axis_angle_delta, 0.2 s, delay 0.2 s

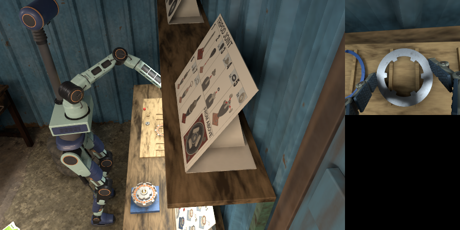R 713 127 835, 45 7 -89, 15 -99 0, 109. Base. Camera 434 -1378 2135, 9 75 -65, 99 -14 -2

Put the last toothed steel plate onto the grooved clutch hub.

position: -1.6 -3.2 4.7; rotation: -0.01 -0.02 -1.00 2.8; gripper: 10.0
base: 0.0 0.0 0.0
